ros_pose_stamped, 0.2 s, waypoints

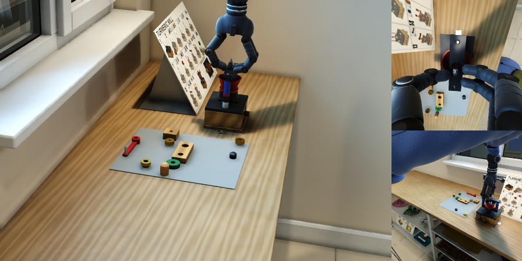R 757 -265 178, 1 0 -100, -99 -16 -1, 22, tips 0 -25 159, 15 20 160, -15 20 160. Base. Camera 261 1483 814, 29 -86 -42, -94 -35 6
pose: {position: {x: 0.7571, y: -0.2647, z: 0.1779}, orientation: {x: -0.760, y: 0.649, z: -0.005, w: 0.004}}
gripper: {position: 0.0220}
thumb: {thumb_x: 0.0000, thumb_y: -0.0247, thumb_z: 0.1588}
index: {index_x: 0.0152, index_y: 0.0199, index_z: 0.1604}
middle: {middle_x: -0.0152, middle_y: 0.0199, middle_z: 0.1603}
base: {forward: 0.0000, left: 0.0000, turn_left: 0.000}

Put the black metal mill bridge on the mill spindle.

pose: {position: {x: 0.7577, y: -0.2649, z: 0.1693}, orientation: {x: -0.760, y: 0.649, z: -0.005, w: 0.004}}
gripper: {position: 0.0071}
thumb: {thumb_x: 0.0000, thumb_y: -0.0148, thumb_z: 0.1535}
index: {index_x: 0.0152, index_y: 0.0121, index_z: 0.1567}
middle: {middle_x: -0.0152, middle_y: 0.0120, middle_z: 0.1568}
